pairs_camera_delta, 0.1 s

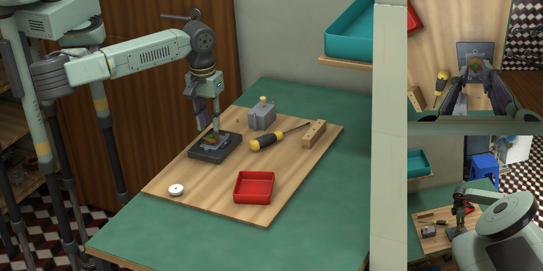R 16 -34 1787, 12 85 52, -84 -19 50, 28. Base. Camera 1008, -11 -85 -52

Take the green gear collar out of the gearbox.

position x=+3 y=+17 z=+10 rotation rx=-0.1 ry=-0.1 rz=-0.1 | base forward=+0 left=+0 turn_left=+0.0
